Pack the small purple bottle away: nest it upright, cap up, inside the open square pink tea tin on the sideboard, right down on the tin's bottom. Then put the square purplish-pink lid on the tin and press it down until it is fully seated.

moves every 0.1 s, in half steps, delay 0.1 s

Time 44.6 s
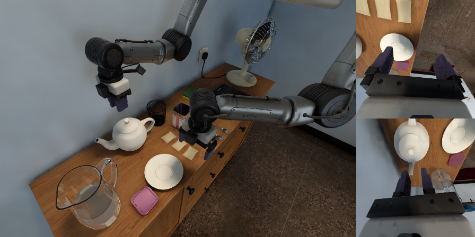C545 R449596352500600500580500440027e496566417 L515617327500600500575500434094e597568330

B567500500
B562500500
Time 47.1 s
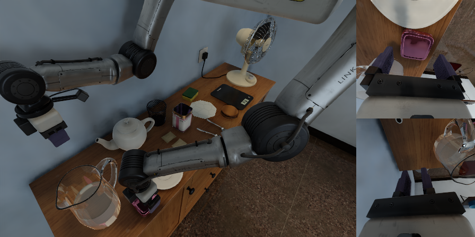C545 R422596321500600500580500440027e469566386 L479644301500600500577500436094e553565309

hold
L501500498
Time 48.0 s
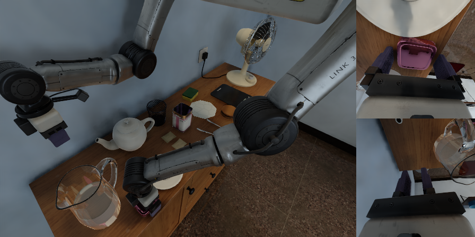C545 R422596321500600500580500440027e469566386 L479653301500600500575500433094e546562311

L498508499
hold
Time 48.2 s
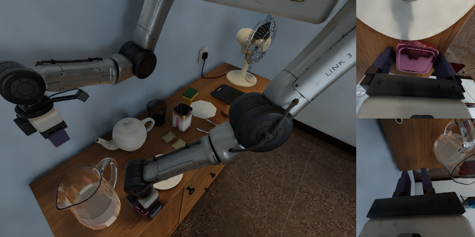C545 R422596321500600500580500440027e469566386 L479654301500600500575500433094e545561311

L502500501500500500460
L502500501500500500460
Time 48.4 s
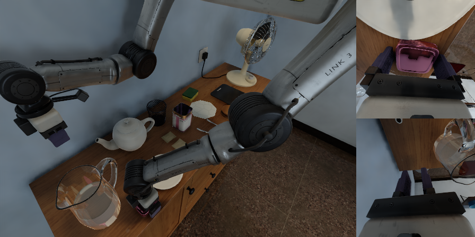C545 R422596321500600500580500440027e469566386 L479654301500600500575500433094e545561311

L502500501500500500460
L500500500
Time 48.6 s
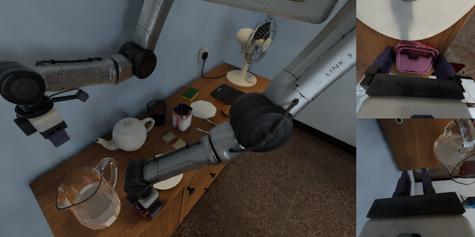C545 R422596321500600500580500440027e469566386 L479654301500600500575500433091e545561311

L500500500500500500460
L498500499500500500460
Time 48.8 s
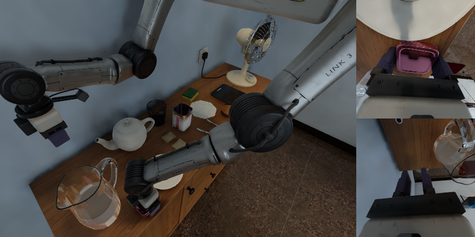C545 R422596321500600500580500440027e469566386 L479654301500600500575500433081e545561311

L498500499500500500490
L500500500500500500490
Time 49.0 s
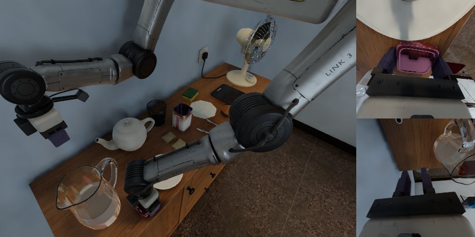C545 R422596321500600500580500440027e469566386 L479654301500600500575500433081e545561311

L500500500500500500490
hold
hold
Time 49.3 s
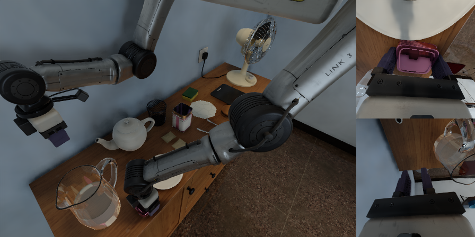C545 R422596321500600500580500440027e469566386 L479654301500600500575500433081e545561311

hold
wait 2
L500476500
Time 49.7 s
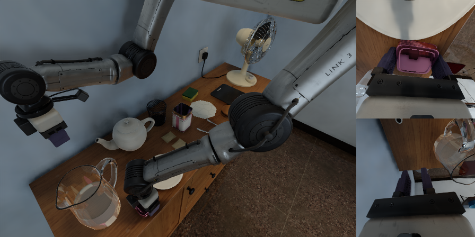C545 R422596321500600500580500440027e469566386 L479654301500600500575500433081e545561311

L501448503
L505422507
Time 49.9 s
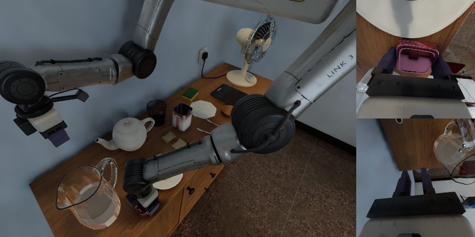C545 R422596321500600500580500440027e469566386 L479649301500600500575500433081e550564310

L508410520e558524482
L513412540e555522492
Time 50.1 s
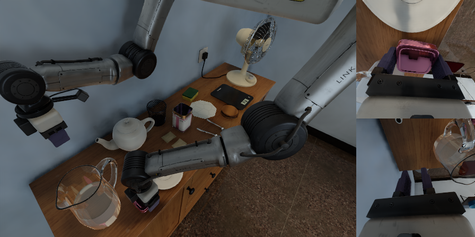C545 R422596321500600500580500440027e469566386 L479640303500600500575500433081e556566308

L523426561e548520511
L531448581501498498500e544522529
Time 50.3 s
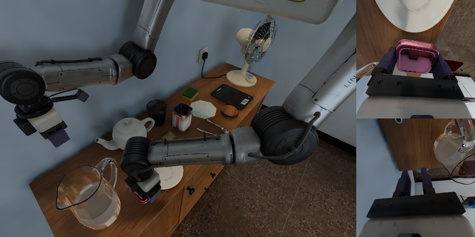C545 R422596321500600500580500440027e468566386 L481632309500600500575500433081e562569309

L532464592e538520539
L534476598500496500500e536520545
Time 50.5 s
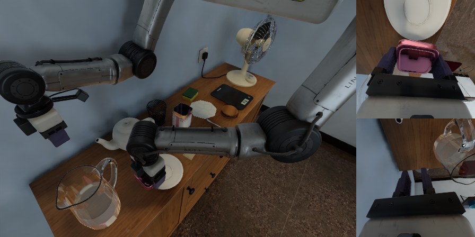C545 R422596321500600500580500440027e469566386 L485628318500600500575500434081e566571313

L535480600
L536482598
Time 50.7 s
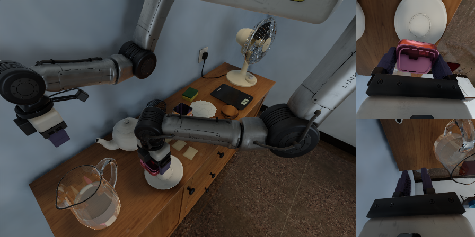C545 R422596321500600500580500440027e469566386 L489625328499600500576500435081e570573318

L534482598501498498500
L534482598
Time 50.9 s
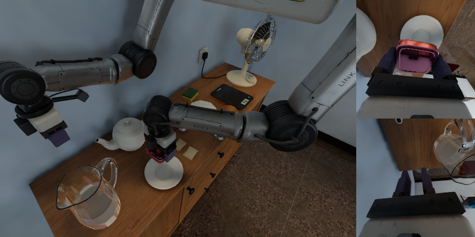C545 R422596321500600500580500440027e469566386 L492623338500600500576500435081e572574323

L536482598500498500500
L536482598500496500500
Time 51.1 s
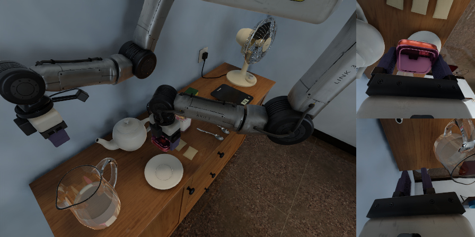C545 R422596321500600500580500440027e469566386 L496621349500600500577500436081e575575329

L536480598e521502553
L534480598500498500500e518500549
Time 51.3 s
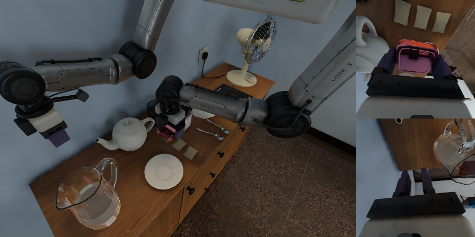C545 R422596321500600500580500440027e469566386 L499619359500600500578500437081e578575335

L534482598500498500500e519498552
L534482598
